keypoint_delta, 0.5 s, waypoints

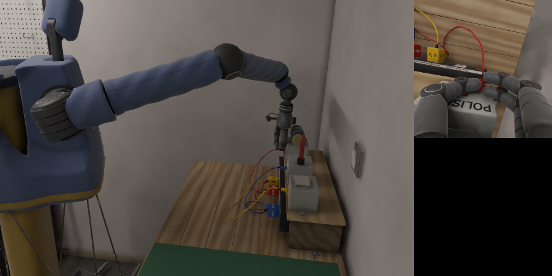R 340 614 1569, -6 100 0, 5 0 100, 3, tips 0 -15 160, 15 10 161, -15 10 160. Base. Camera 764, 0 34 94, 100 -1 0

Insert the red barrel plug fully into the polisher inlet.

R509499497497500506496500497t500513492i500489494m500491495 B500500500
